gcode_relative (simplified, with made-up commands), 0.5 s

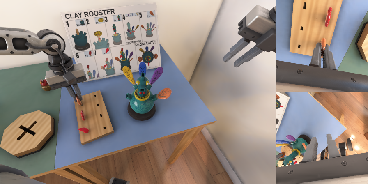R 482 -170 234, 16 26 -95, -13 -95 -28, 23. L 368 312 61, -14 -11 -98, -60 80 0, 6. Base. Head 13 50. Camera 115 18 468, 62 15 -77, 23 -97 0

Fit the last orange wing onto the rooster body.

T2 G91 G1 X-0.2 Y-0.3 Z11.0 A0.0 B0.0 C0.0 S0.3
